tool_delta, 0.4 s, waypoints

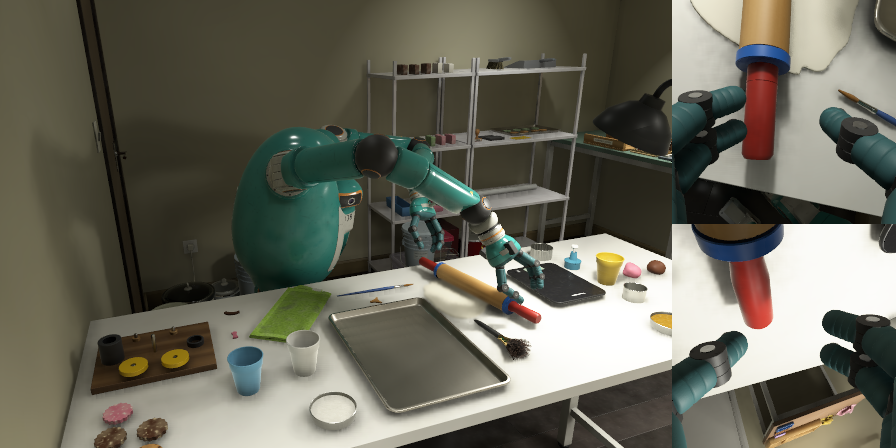R 448 570 1111, 52 81 -26, 79 -34 52, 45, tips 0 -32 145, 12 31 146, -12 31 147. L 259 566 1409, 8 77 -63, -79 -34 -51, 45, tips 0 31 145, 12 -31 146, -12 -31 146. Base. Camera 652, -1 33 94, 100 3 0

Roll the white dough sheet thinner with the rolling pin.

R510488521499500499496t500502500i500497501m500499500 L489489519501501499497t500499501i500502501m500503501 B500500500
